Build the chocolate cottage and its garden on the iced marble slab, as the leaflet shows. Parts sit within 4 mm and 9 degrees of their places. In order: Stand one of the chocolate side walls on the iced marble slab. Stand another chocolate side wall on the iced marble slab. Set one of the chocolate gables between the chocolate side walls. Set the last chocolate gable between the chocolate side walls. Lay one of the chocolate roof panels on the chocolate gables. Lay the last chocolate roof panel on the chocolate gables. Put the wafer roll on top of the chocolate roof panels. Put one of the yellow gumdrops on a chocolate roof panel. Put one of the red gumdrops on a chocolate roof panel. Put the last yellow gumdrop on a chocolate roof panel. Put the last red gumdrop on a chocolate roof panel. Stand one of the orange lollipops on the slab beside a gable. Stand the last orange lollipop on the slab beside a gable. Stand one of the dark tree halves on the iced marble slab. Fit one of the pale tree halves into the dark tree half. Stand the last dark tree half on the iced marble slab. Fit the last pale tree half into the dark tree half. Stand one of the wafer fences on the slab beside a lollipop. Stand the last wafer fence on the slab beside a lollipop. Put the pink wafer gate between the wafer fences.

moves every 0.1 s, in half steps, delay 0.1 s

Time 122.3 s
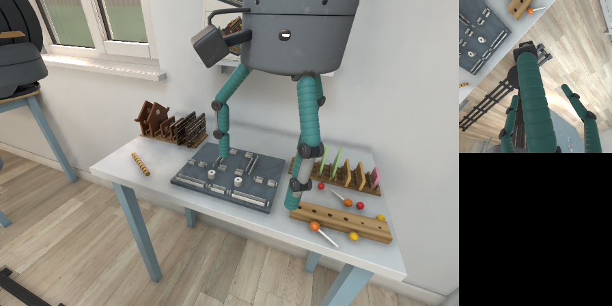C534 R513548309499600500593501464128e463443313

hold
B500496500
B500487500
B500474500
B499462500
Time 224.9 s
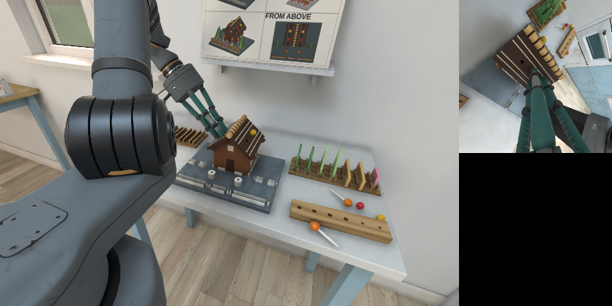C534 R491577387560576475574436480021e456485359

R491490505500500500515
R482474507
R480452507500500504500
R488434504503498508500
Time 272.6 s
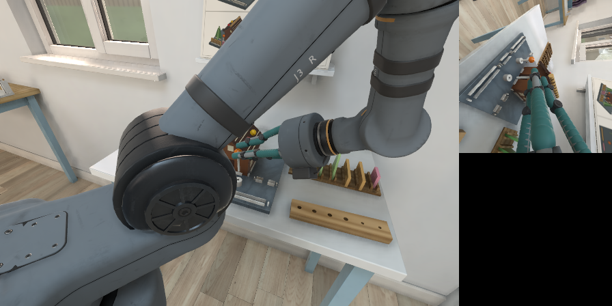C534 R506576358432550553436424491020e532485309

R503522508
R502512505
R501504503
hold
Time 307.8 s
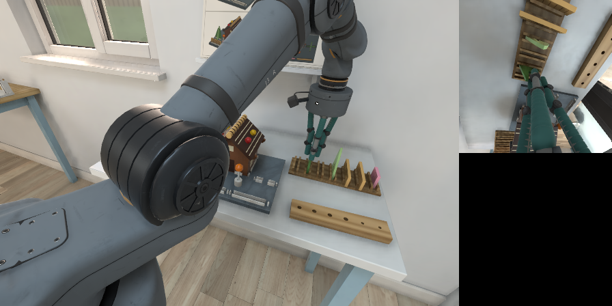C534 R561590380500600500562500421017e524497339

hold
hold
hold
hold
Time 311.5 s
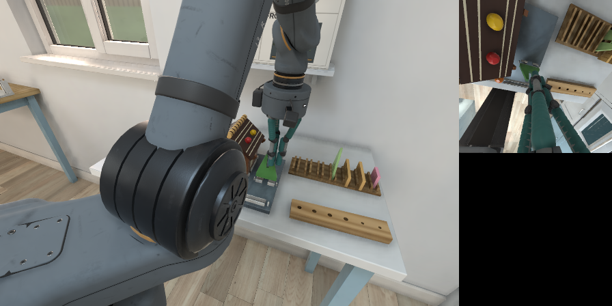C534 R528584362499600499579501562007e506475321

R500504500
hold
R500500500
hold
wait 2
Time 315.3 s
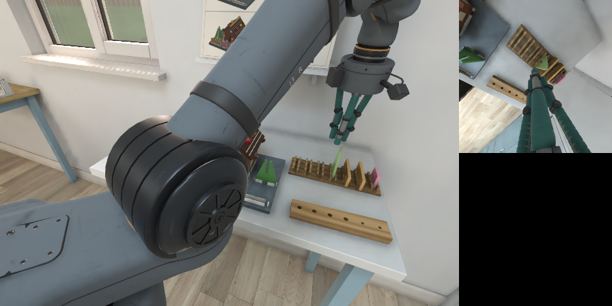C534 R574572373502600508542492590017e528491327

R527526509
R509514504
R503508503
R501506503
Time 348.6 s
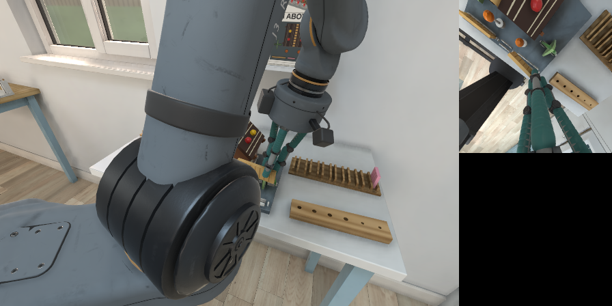C534 R521581346481598509548501588014e507470304

R496550498502488501500
R498530499
R500514500
R500506500
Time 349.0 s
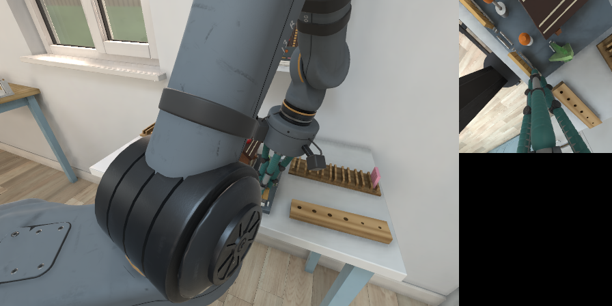C534 R519592345480598507537501593014e511474310

R500506500
hold
hold
hold
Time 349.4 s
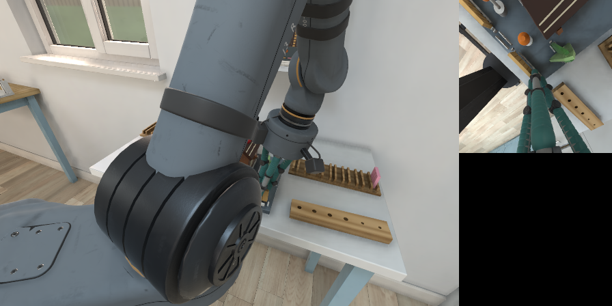C534 R519594345480598507537501593014e512475310

R500502500
R503506499498500499500
R503508499
R500508500
R500512500
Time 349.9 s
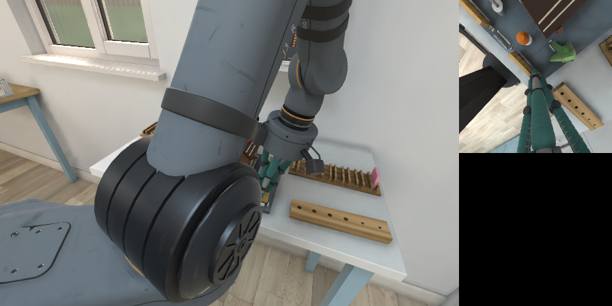C534 R519595345480598507537501593014e512475311

R500514500
R500510500
R500508500
hold
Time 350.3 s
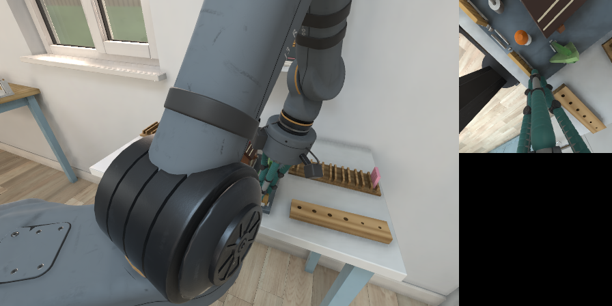C534 R519597345480598507537501593014e513477312

hold
hold
R500504500500500500515
R500504500500500500510
hold
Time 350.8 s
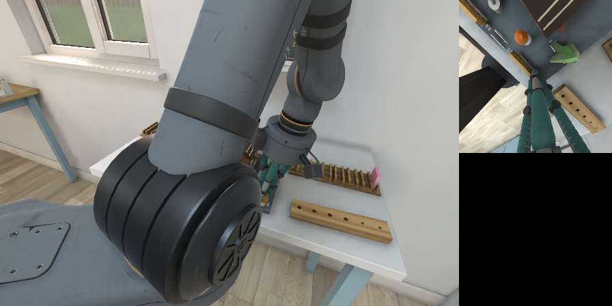C534 R519597345480598507537501593015e514477313

hold
hold
hold
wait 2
R503486499500500500505
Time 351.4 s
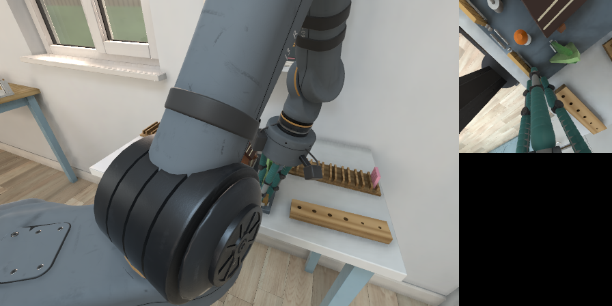C534 R519598345480598507537501593024e514477313

R505470498
R508458497500506500500
R510448498500512500497
R515434500502520501500
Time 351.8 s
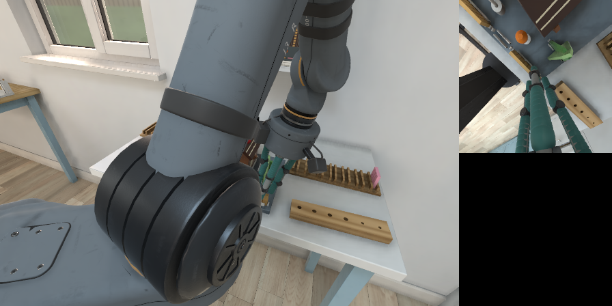C534 R520592345481598507539501592029e512474309

R523424501502530501500
R538424503501536503500
R550428506501536503500
R562438508502536501500
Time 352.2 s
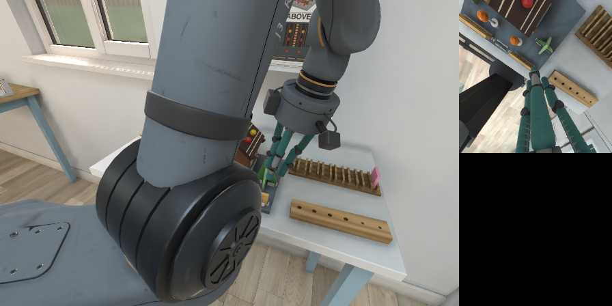C534 R526576345482598513557500582026e507469300

R572450511502536501500
R580462510501536503500
R586470512502538501500
R590480514502538501500
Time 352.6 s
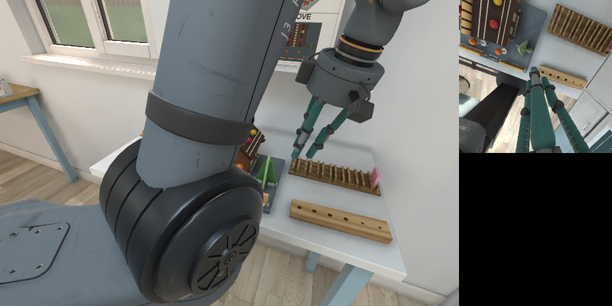C534 R541564347485597518577500563026e510470298

R590488514502536501500
R592494513503536499500
R591500515503536499500
R590506514503536499500
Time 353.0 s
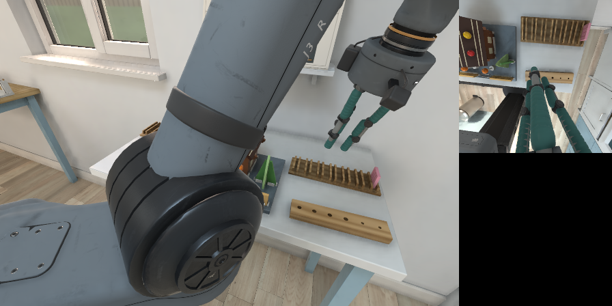C534 R560561350490597523592500539026e520475301

R591512516503538497500
R588518518503538497500
R586526517503536499500
R585536519503536499500
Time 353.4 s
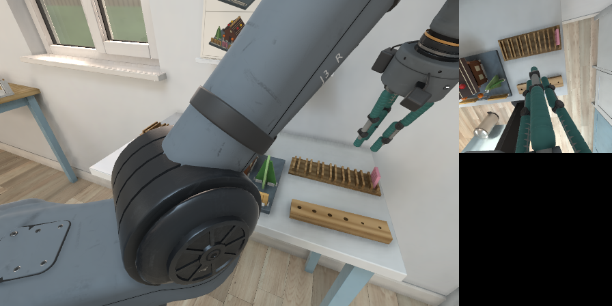C534 R580563354497597526599500512026e531483306

R579548523503538497500
R569558522503538497500
R557566524503536497500
R547572522503534497500
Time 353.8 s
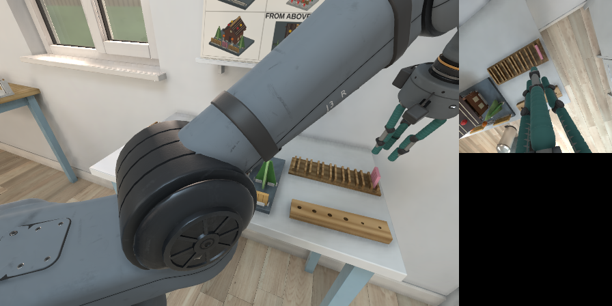C534 R596573358503596527599501484026e541496311

R535570521503532497500
R522556516503520497500
R512538512
R507518503501502498500
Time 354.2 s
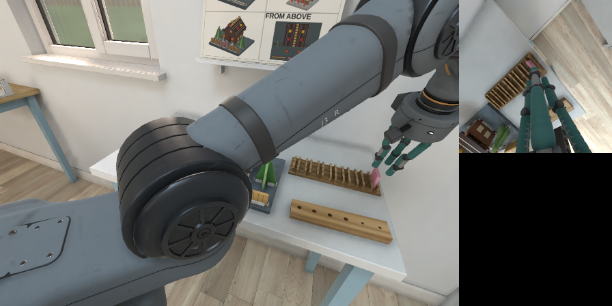C534 R604589362510596527593501463026e546506316

R502506501
hold
hold
hold
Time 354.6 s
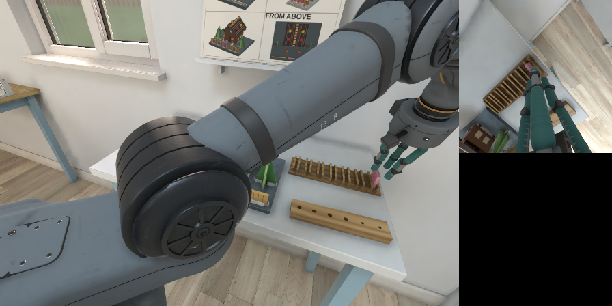C534 R605590362510596527593501463026e546507316

hold
R503506503
R504514506
R503524508
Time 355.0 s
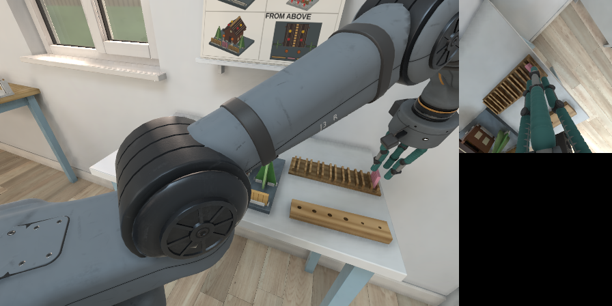C534 R605591363510596527593500463026e546507316

R502530510
R505530509
R503526508
R502514505
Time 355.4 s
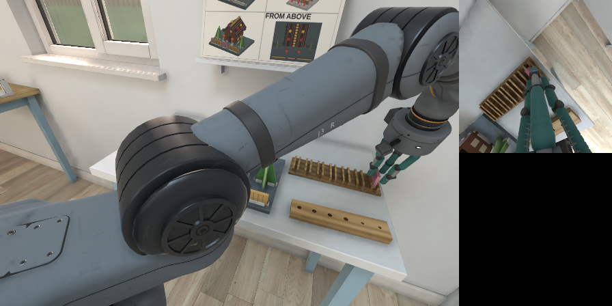C534 R606597365510596527593501463026e547512318

hold
hold
hold
R500500500500498500485
hold
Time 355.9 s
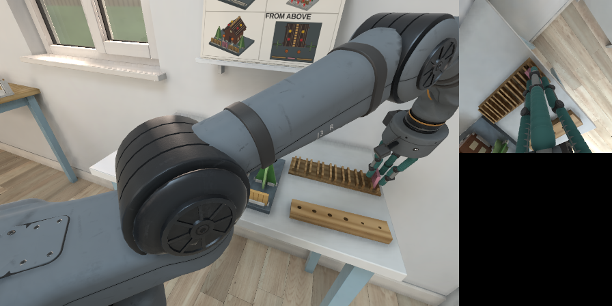C534 R606598365510596527593500463026e547513318

hold
hold
hold
hold
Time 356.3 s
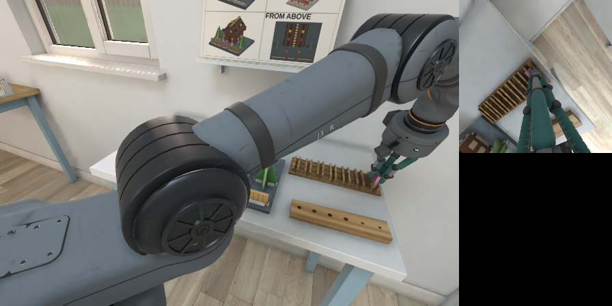C534 R606598365510596527593500463015e548513318

R500500500500500500496
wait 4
R500486500
R498472499
R494456498500496500500
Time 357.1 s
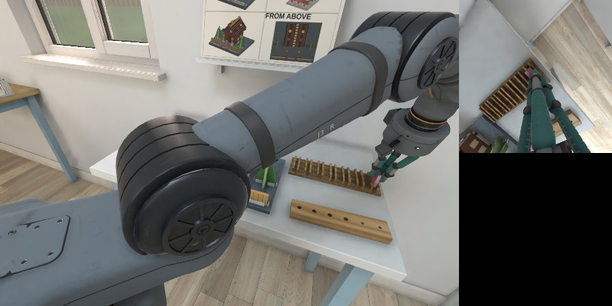C534 R606596365510596527593500463014e547513318

R487448495500490500500
R466434492499480502500
R444428489499470502500
R425434488499466502500
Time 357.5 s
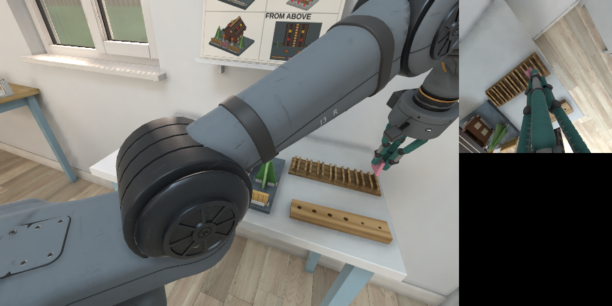C534 R601584364508596528597500474014e545505316

R410446488499464502500
R402458489499462502500
R398466490498462504500
R397472492498464504500e453452478
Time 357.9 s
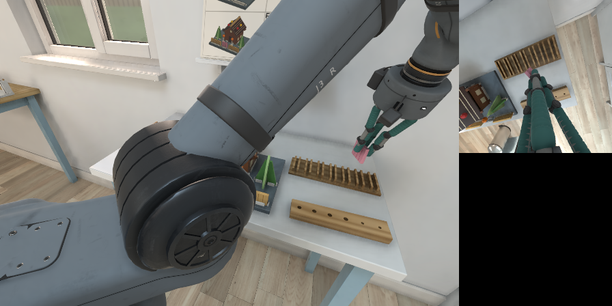C534 R581572361501596530600499501014e534487311

R396478493498464504500e451458477
R395482493498464504500e451464482
R391486496498462504500
R393490496499462502500
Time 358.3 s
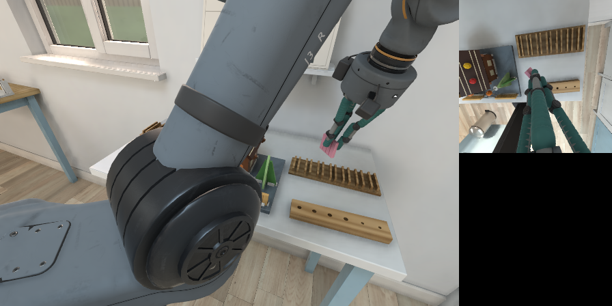C534 R559567360492596528596500528014e522477306

R396492495499464502500
R394494494498464504500
R391498496498462504500
R393504496497462501500
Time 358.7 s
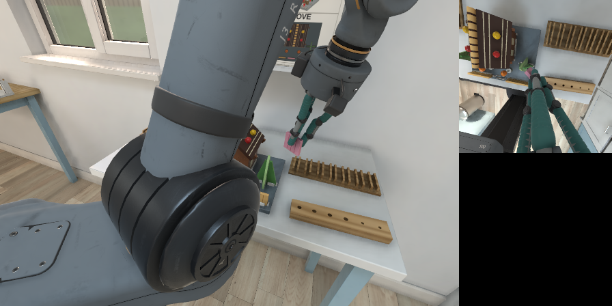C534 R533565358484596524583500556014e508469302

R393510496497464501500
R394518494499464502500
R398526496499462502500
R405540495499464502500
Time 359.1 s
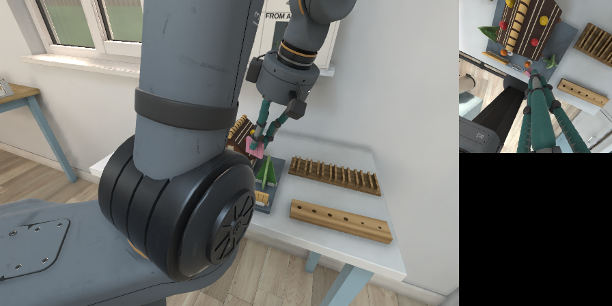C534 R512568357479596519567500574014e500467301

R415554497499464502500
R432570495499466502500
R451580497499468502500
R473572497501478503500
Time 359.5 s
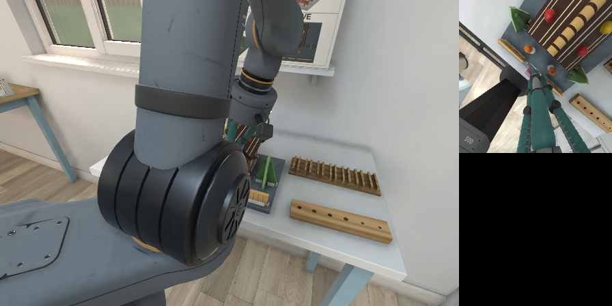C534 R495582356474596512545501590014e497468307

R490554498502490501500
R498530499
R500514500
R500508500
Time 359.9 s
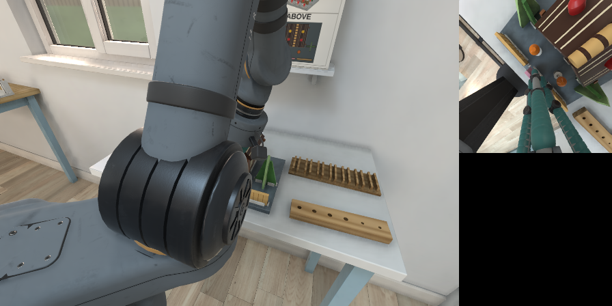C534 R492592356472596510538501593014e500472316

R502506501
hold
R500502500
hold
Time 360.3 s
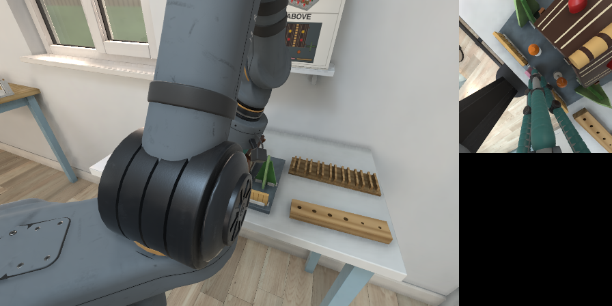C534 R493593356472596511538501593014e501473317

R500500500
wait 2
R500502500
R500504500
R500506500
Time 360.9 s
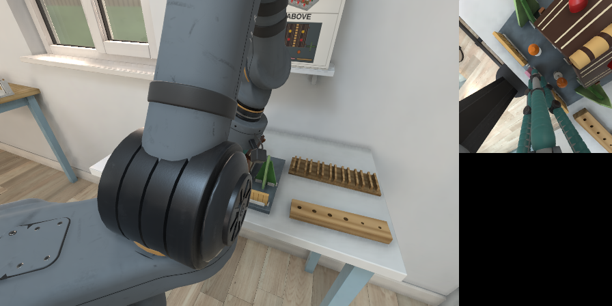C534 R493593356472596510538501593014e501473317

R500508500
R500510500
R500512500
R500512500
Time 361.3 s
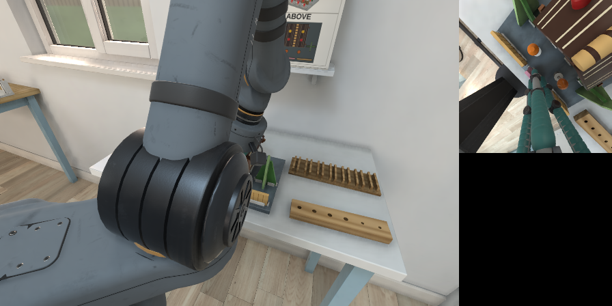C534 R493595356472596510538501593014e502474319

R500508500
hold
R500502500
hold
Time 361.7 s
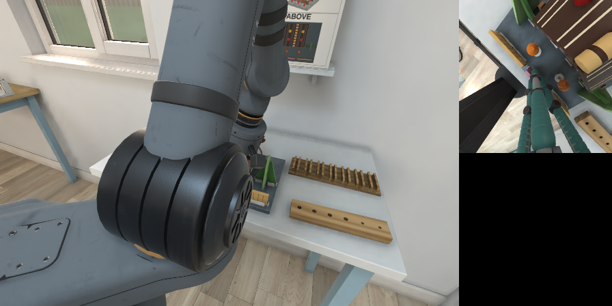C534 R493597356473596511538501593014e502475320

hold
R502502501500500500514
R502502501500500500510
hold
R500500500
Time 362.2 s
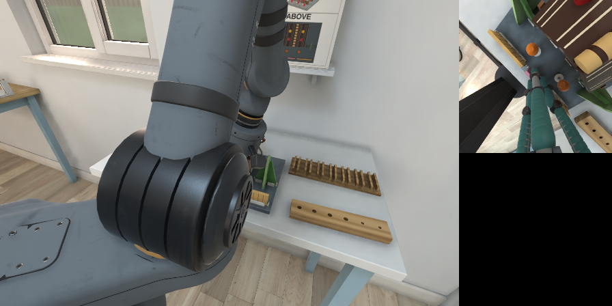C534 R493597356473596510538501593023e502475320

hold
hold
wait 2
R503488499
R506476496
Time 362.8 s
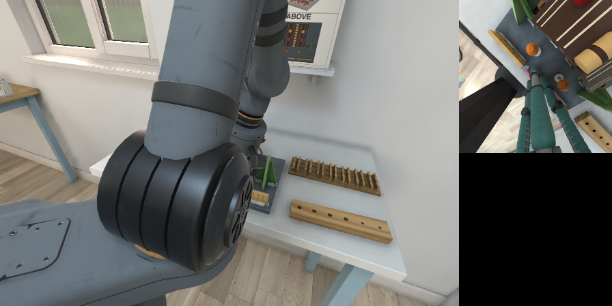C534 R493597356473596510538501593024e502475320

R509466495
R510458496
R515450495
R516446492
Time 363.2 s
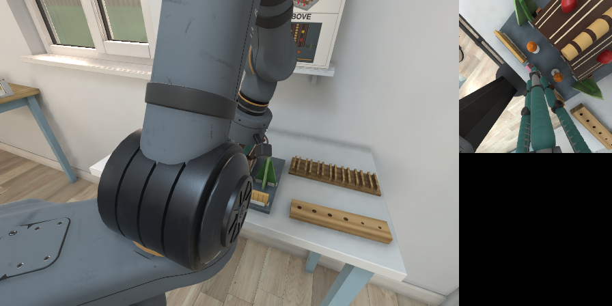C534 R495588355473596511538500593024e501472314

R514456493
R508470497
R504486500
hold
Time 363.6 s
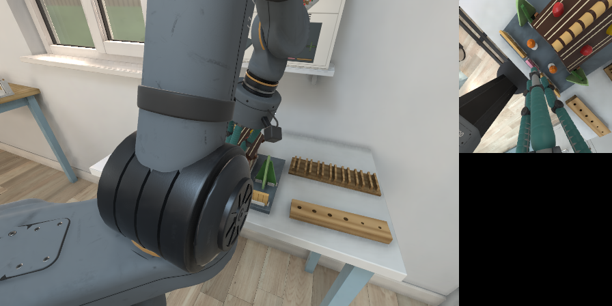C534 R498579354473596511538500593024e499468307

hold
hold
R495488496500500500540
R492474488500500500540
R489460480500498500540
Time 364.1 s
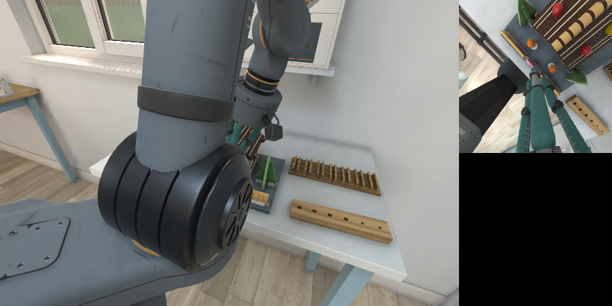C534 R497578353473596511538501593025e498468306

R487450475500500500540
R485446474500500500540
R485448474498500499534
R489458480
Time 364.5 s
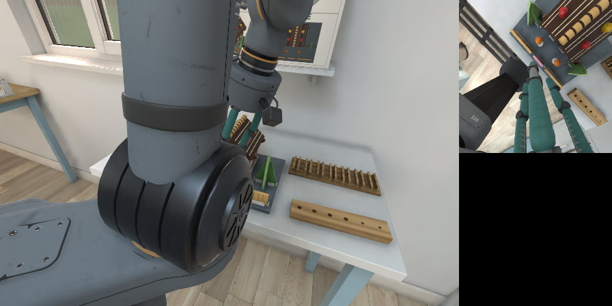C534 R495568348473596511538500593055e493465295

R490470487
R496486494
hold
R500500500
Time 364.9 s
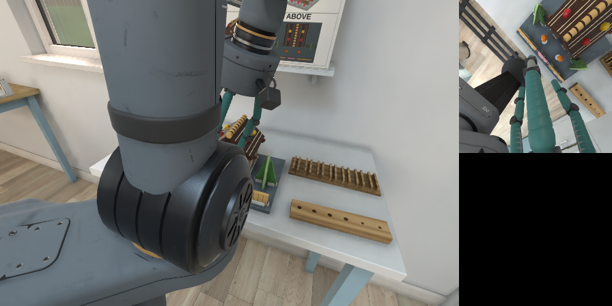C534 R493561345474596511538500593080e490464289

hold
hold
hold
hold
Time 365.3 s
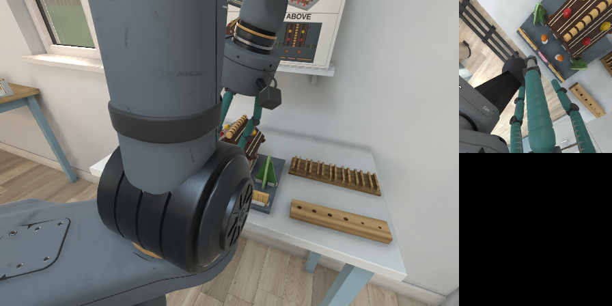C534 R493561345473596510538501593080e490464289

hold
hold
hold
hold
